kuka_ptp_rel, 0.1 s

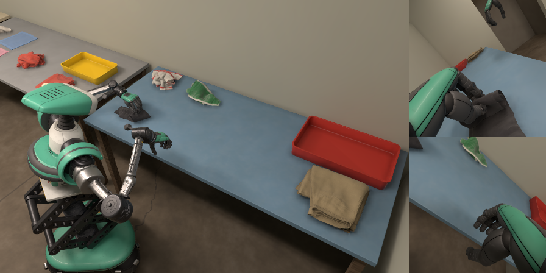R joints 85 85 -43 134 91 -76 25, 447 -230 168, -1 0 -100, 90 43 0, 40, tips 15 19 124, 21 74 125, 4 75 126, -12 75 122, -28 77 109. L joints 24 64 -4 105 126 -62 -66, 507 235 57, 17 -51 -84, -29 79 -54, 5, tips 14 -32 125, 22 -51 126, 4 -52 126, -13 -48 122, -27 -49 109. Torso joints 126. Base. Camera 78 -1316 1296, 37 63 -68, 85 -53 -3

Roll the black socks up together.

R: GRIP(40.5)
L: PTP_REL {A1 -3.61, A2 -0.70, A3 2.85, A4 0.69, A5 0.66, A6 1.41, A7 -0.79}
L: GRIP(0.0)
